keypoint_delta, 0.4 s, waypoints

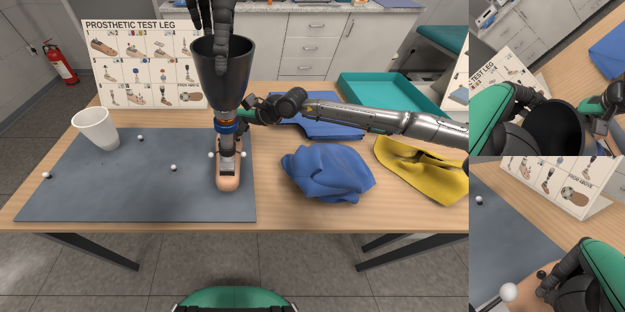R -18 407 397, -42 88 -21, -49 -2 87, 0, tips 9 51 121, 18 48 125, 6 44 73, -10 41 66, -22 39 59. L -17 115 306, 1 100 0, -1 0 -100, 96, tips 14 8 124, 21 -102 125, 4 -104 125, -12 -101 122, -27 -99 105. Base. Head 0 42. Camera 1267, 0 77 64, 100 0 0

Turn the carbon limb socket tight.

R501513500502500498502501498t505491504i499502501m500500500r500500500l500500499 L501501503474499513524500484t501493502i500508502m500507500r500501500l499499500 B500500500
